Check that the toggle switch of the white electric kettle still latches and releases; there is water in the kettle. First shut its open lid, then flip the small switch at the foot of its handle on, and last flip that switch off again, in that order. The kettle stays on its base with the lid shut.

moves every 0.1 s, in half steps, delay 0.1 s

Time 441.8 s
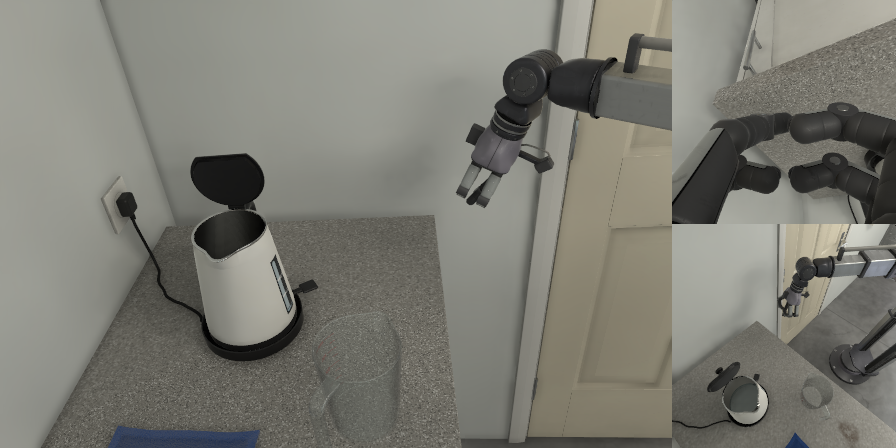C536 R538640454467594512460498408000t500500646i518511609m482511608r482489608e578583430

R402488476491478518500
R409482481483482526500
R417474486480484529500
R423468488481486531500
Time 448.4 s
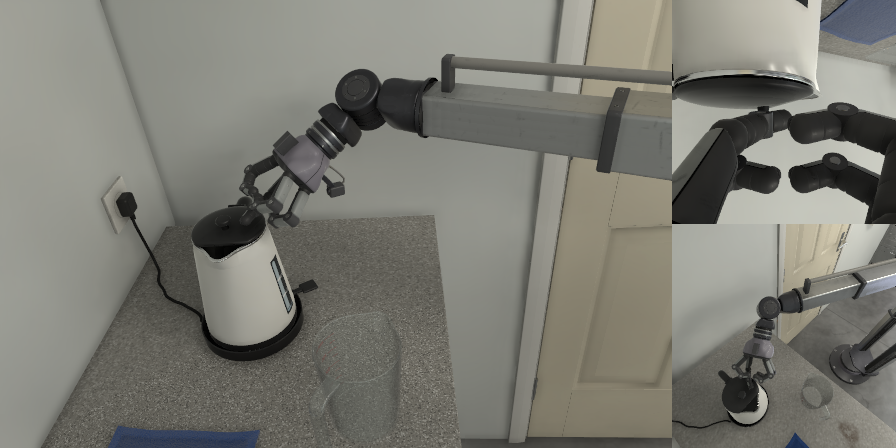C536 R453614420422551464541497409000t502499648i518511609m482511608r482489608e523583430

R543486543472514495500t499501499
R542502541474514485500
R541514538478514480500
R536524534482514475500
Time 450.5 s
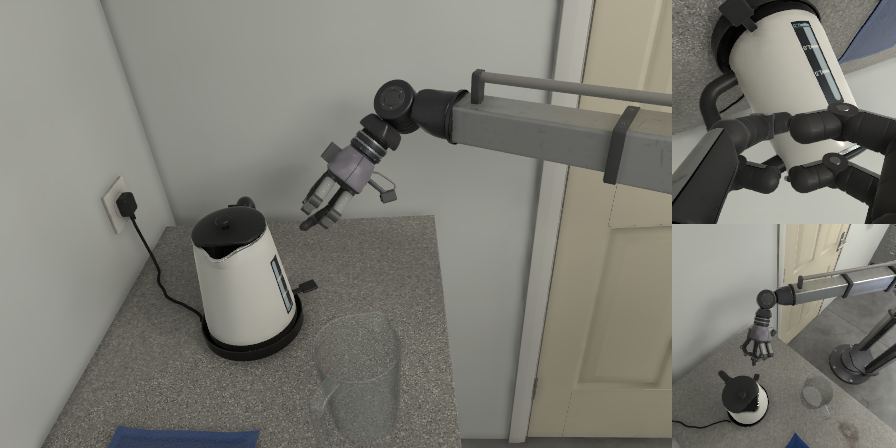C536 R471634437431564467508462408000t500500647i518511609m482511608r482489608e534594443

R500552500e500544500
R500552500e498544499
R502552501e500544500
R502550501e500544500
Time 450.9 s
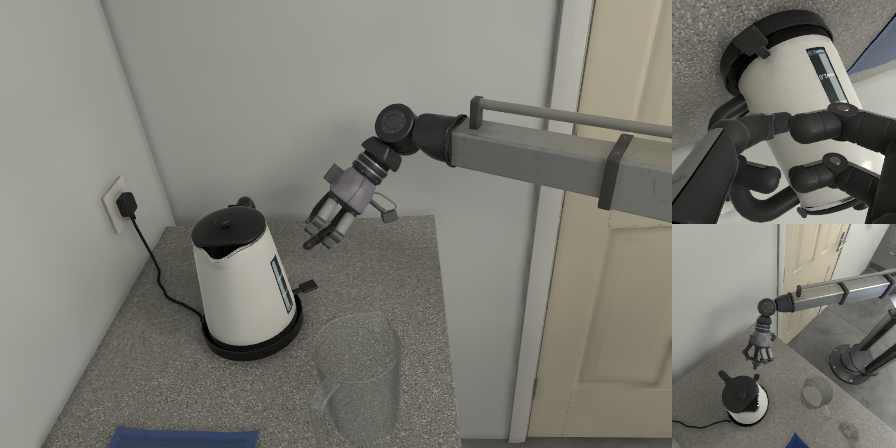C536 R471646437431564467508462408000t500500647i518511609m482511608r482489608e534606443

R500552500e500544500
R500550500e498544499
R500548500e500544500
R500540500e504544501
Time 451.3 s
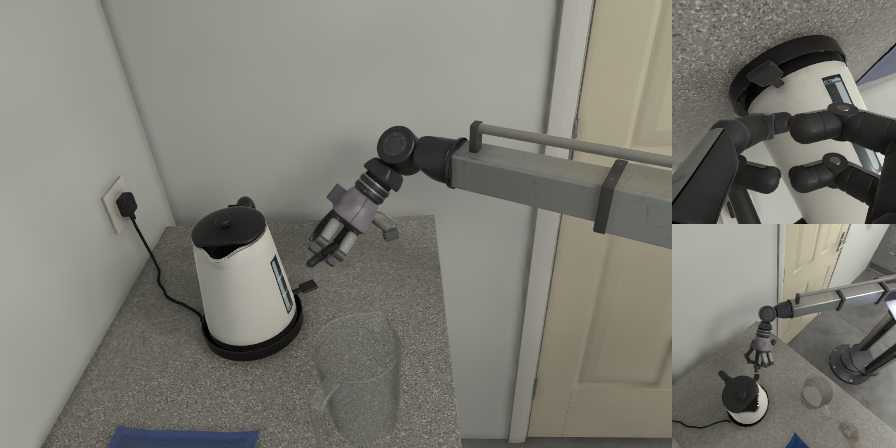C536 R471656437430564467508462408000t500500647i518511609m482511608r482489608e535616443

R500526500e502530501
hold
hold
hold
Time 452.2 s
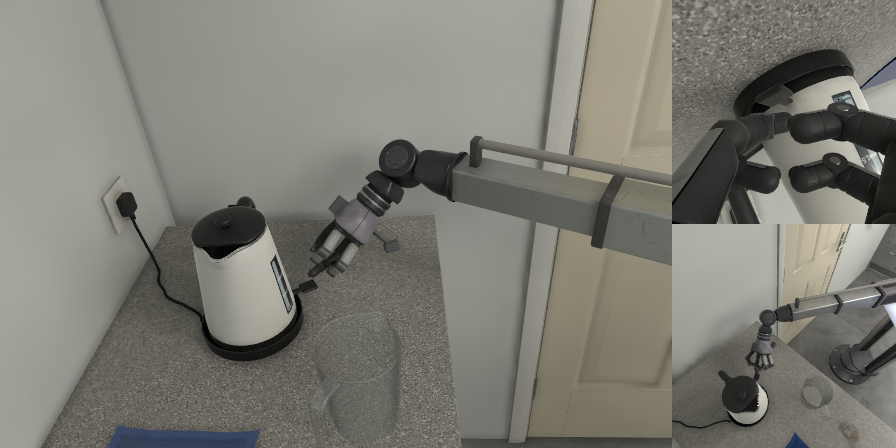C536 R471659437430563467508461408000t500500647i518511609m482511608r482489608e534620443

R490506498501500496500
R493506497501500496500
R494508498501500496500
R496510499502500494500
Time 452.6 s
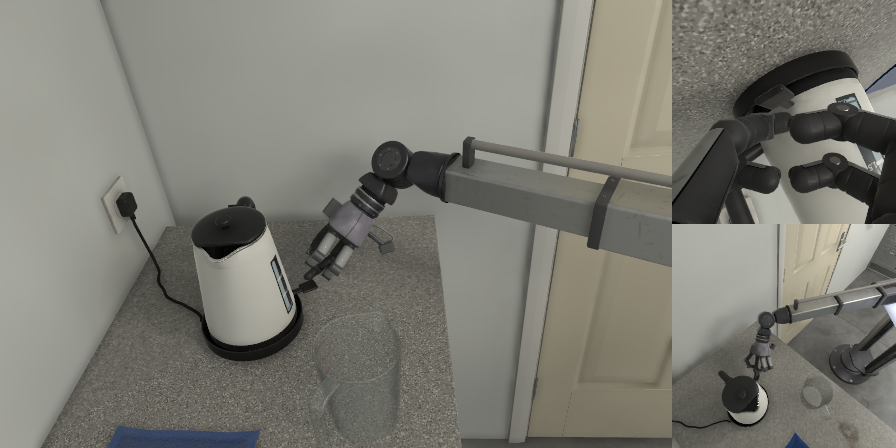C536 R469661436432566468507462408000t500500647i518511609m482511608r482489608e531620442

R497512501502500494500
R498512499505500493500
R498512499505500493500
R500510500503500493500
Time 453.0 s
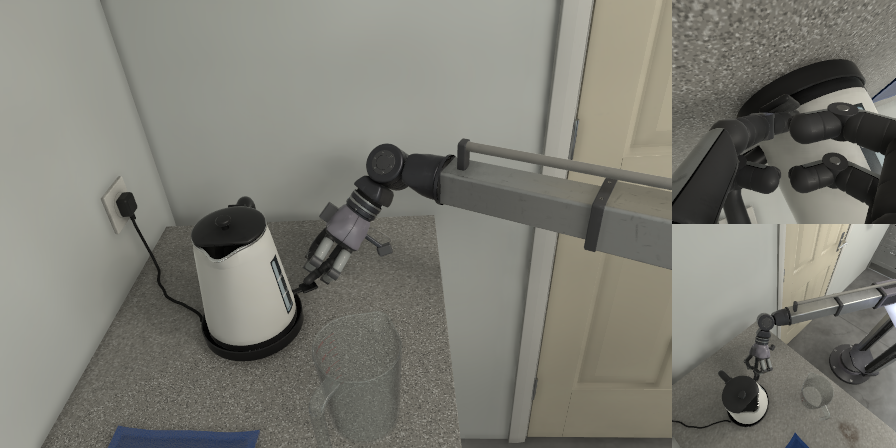C536 R469663436435570470505465407000t500500646i518511609m482511608r482489608e529620441

R500512500502500494500
R498514499503500493500
R499512497503500493500
R498510499503500493500
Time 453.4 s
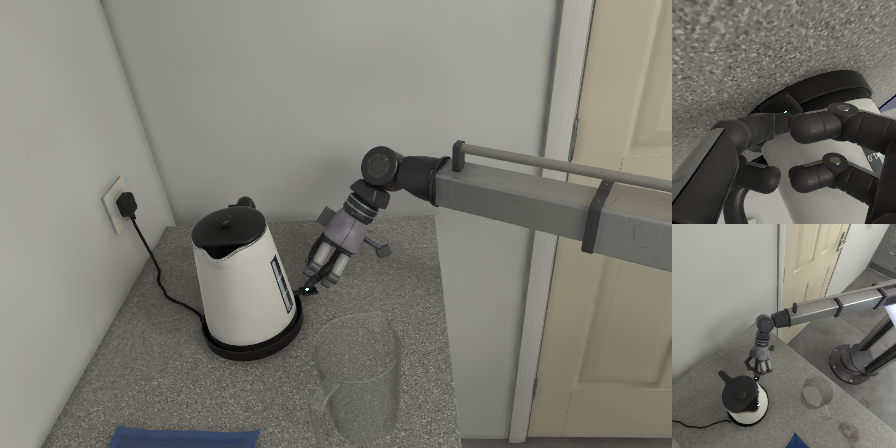C536 R469666436439573471503466406000t500502646i518511609m482511608r482489608e527620440

R499512497504500491500
R500500500500500500500t500497502
Rt500494503
R498498499499500502500t500493504
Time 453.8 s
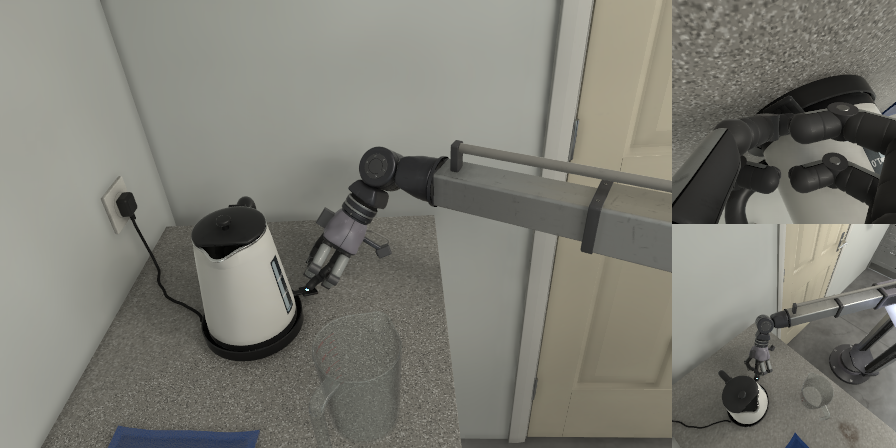C536 R469666436439574472503466406000t500504645i518511609m482511608r482489608e527620440

Rt501493503
Rt501493503
Rt501493503
hold
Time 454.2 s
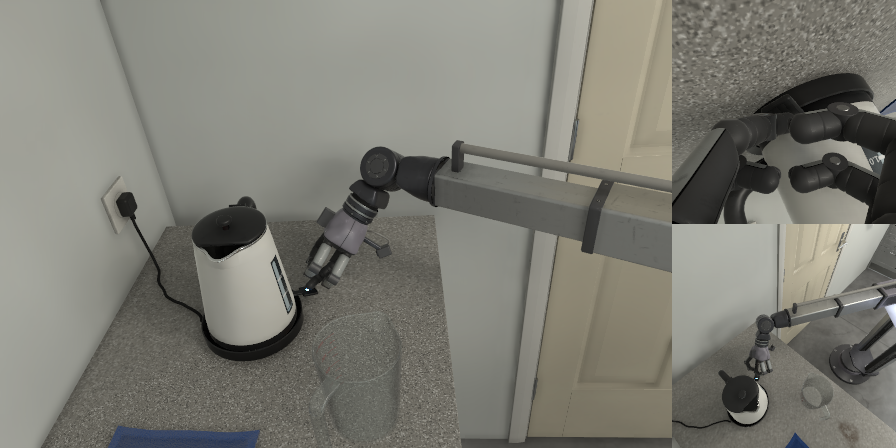C536 R469666436439574471503466406000t500502646i518511609m482511608r482489608e527620440

R503494503499500504500t501493504
R509488506496500509500t501492504
R520486508496500509500
R528492511t499500500
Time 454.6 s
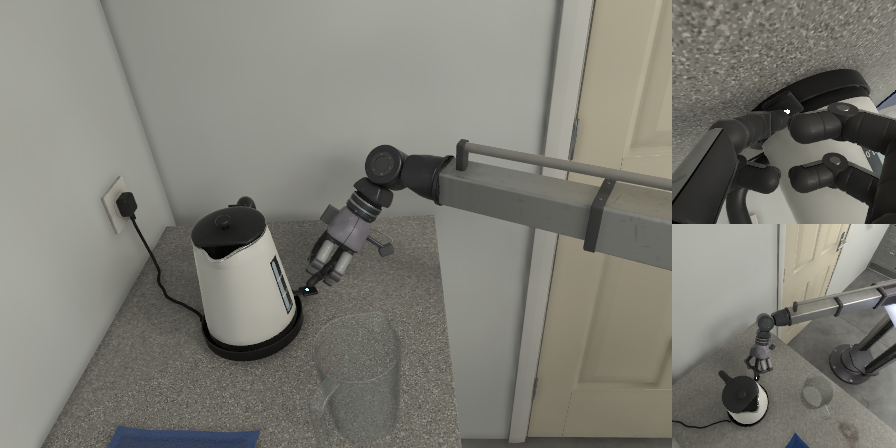C536 R470664437436571470505465407000t501495649i518511609m482511608r482489608e529620441

R529506514501500496500t499504498
R523518512505500487500t499505498
R510530506510500480500
R498534499512500477500t500502499
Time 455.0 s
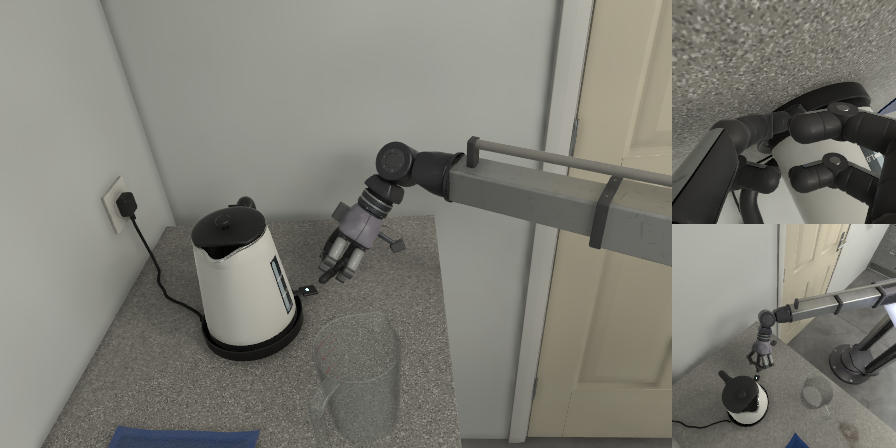C536 R476666439440574472503466406000t500499648i518511609m482511608r482489608e534620443

R485530494511500478500
R478522489507500483500
R476512486504500489500
R477504488
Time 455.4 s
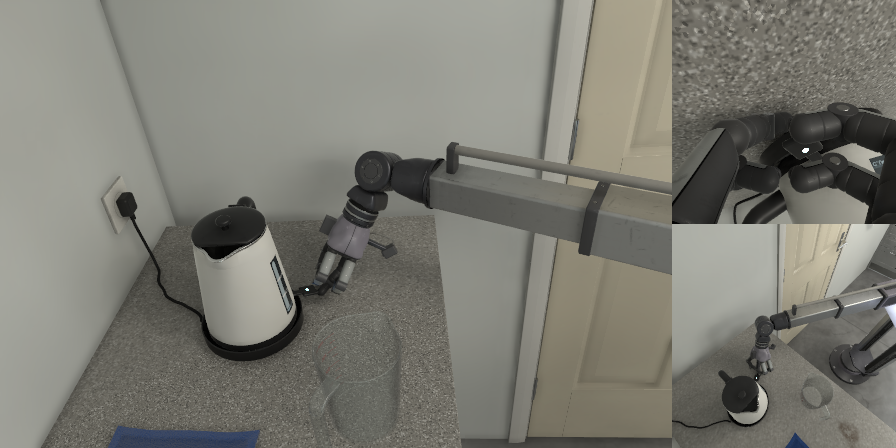C536 R472672437451584477499473404000t500500647i518511609m482511608r482489608e523620438

R480500490
R485498494
R493494497499500504500
R498490499496500509500
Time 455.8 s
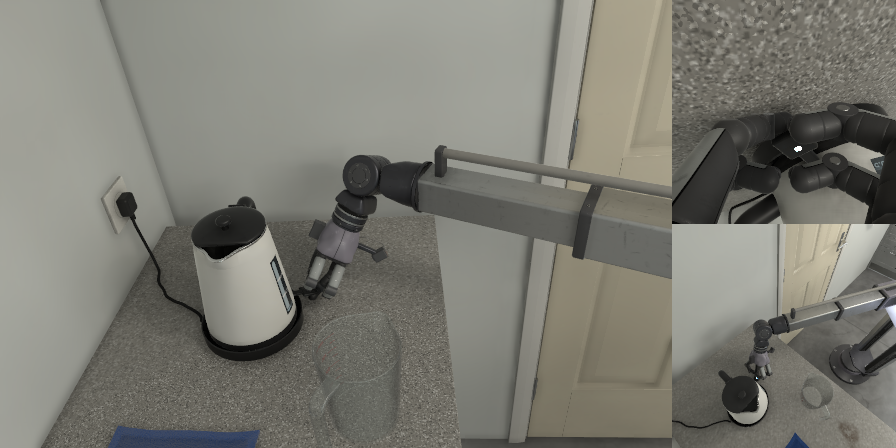C536 R469672436451584477499473404000t500500647i518511609m482511608r482489608e520620437

R502488501496500511500
R502486501496500511500
hold
R500496500
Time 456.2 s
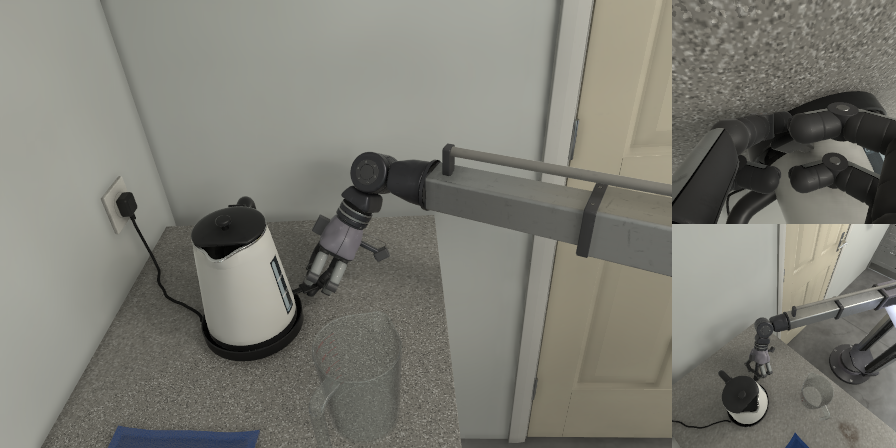C536 R469669436445580475501470405000t500500647i518511609m482511608r482489608e524620438

hold
hold
R509500504
R520500508
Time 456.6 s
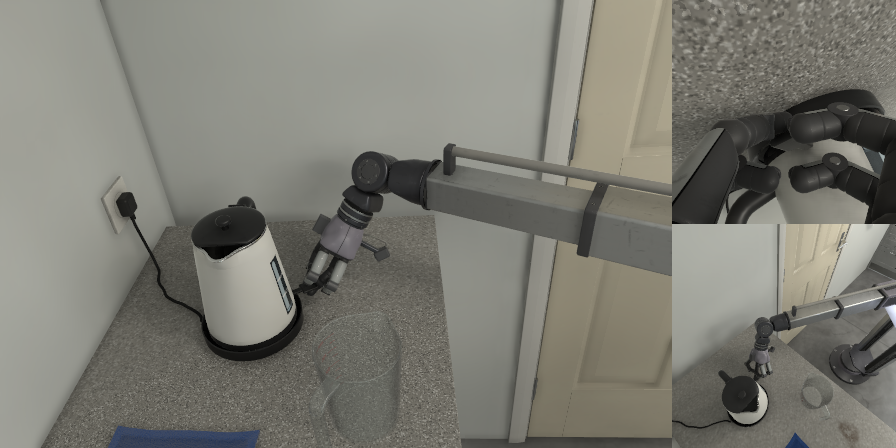C536 R469669436445579474501470405000t500500647i518511609m482511608r482489608e524620438

R535498514
R545494516497500503500
R558482512493500512500
R566470507491500522500
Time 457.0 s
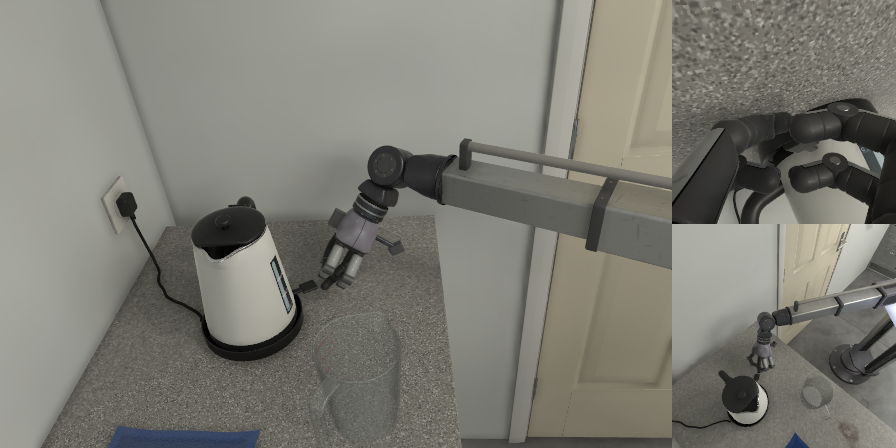C536 R479667439442577473502468405000t500500647i518511609m482511608r482489608e535620442

R569458504488500530500
R566450503485500531500
R561452503486500529500
R551456503488500523500
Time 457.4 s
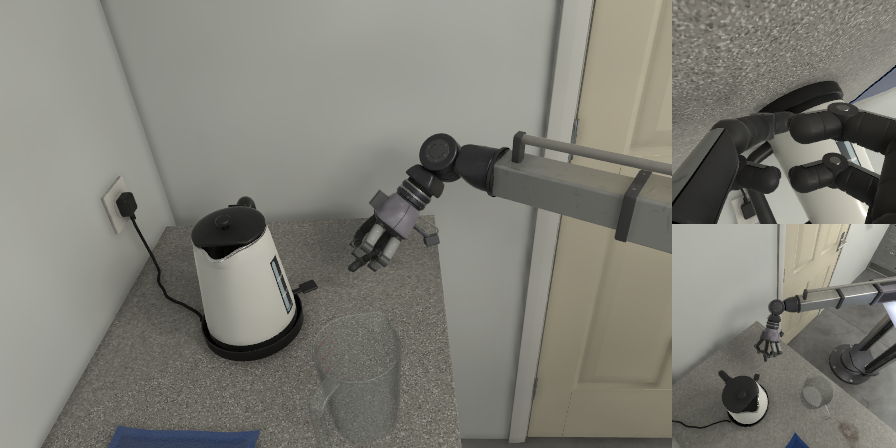C536 R492657440428560467509460409000t500500647i518511609m482511608r482489608e556620444

R539466500491500518500
R526476500492500514500
R513486499
hold
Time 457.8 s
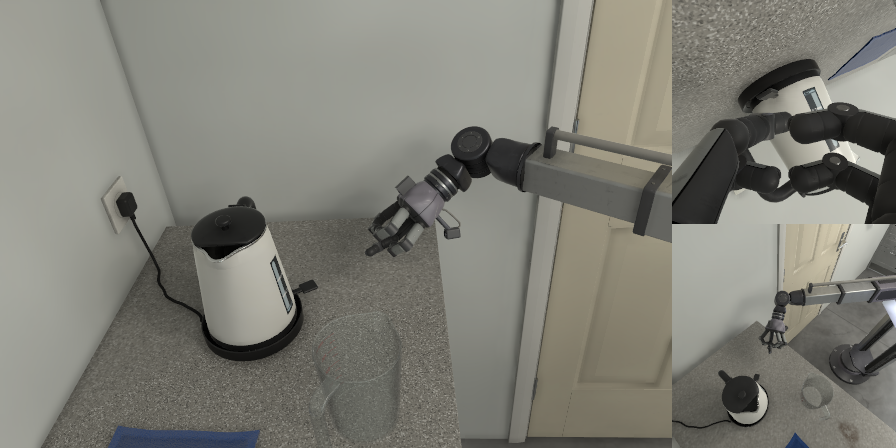C536 R498652440422551464513457411000t500500647i518511609m482511608r482489608e565620445

hold
hold
hold
Rt503489504i500503511m500503511r500497511
Rt508467508i500520531m500520531r500480531
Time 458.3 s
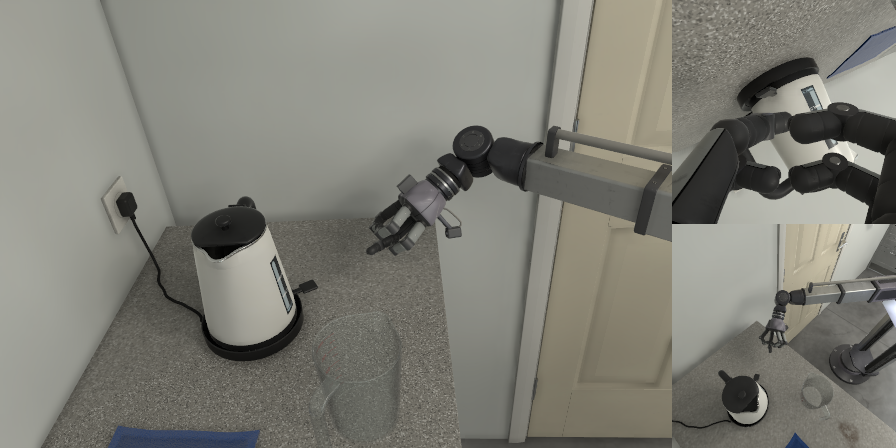C536 R498651440422551464513457411000t501497648i518512611m482512611r482488611e565620445

Rt512445504i500546537m500546537r500454537
Rt514444497i500555524m500555524r500445524
Rt510461493i500538508m500538508r500462508
Rt506480494i500521499m500521499r500479499
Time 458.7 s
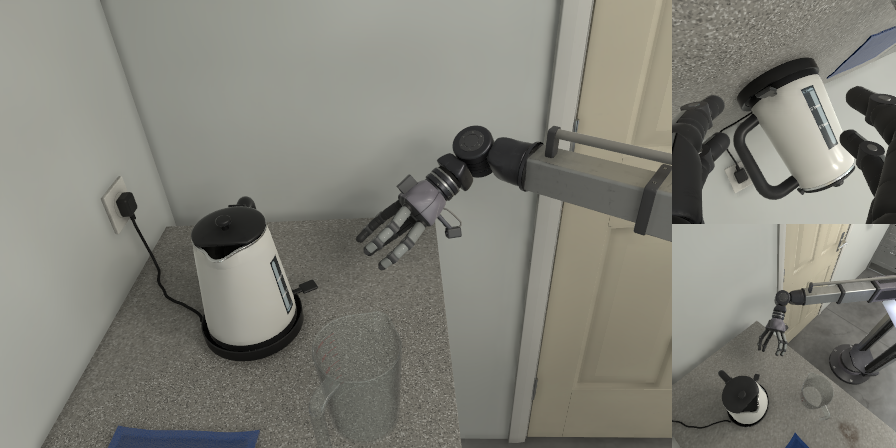C536 R498651440422551464513457411106t515439651i518561648m482561648r482439648e565620445

hold
Rt501497498
hold
hold
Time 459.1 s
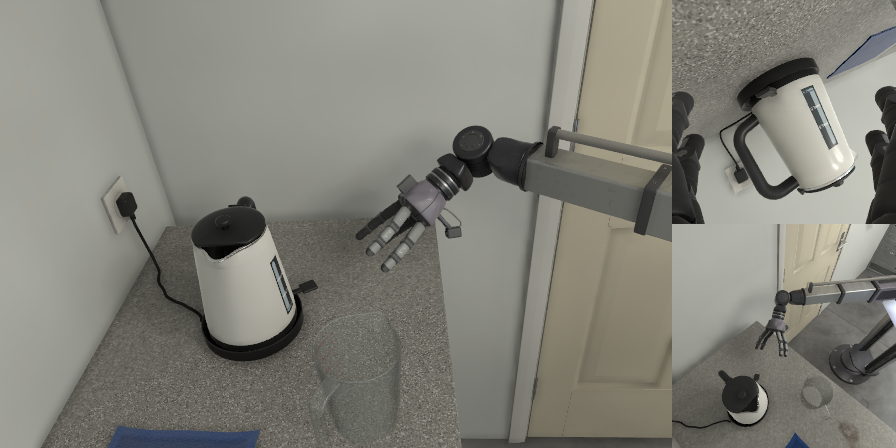C536 R498651440422551464513457411126t518427647i518574647m482574647r482426647e565620445

hold
hold
hold
hold
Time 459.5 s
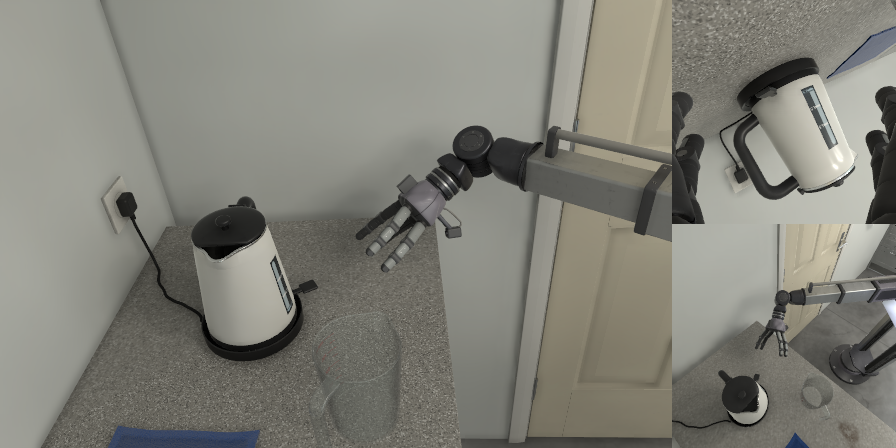C536 R498651440422551464513457411126t518426646i518574647m482574647r482426647e565620445

hold
hold
hold
hold
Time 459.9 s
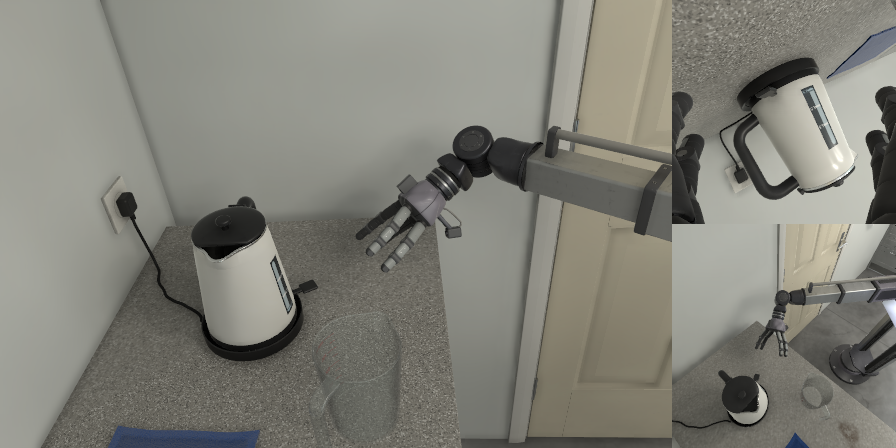C536 R498651440422551464513457411126t518426646i518574647m482574647r482426647e565620445

done
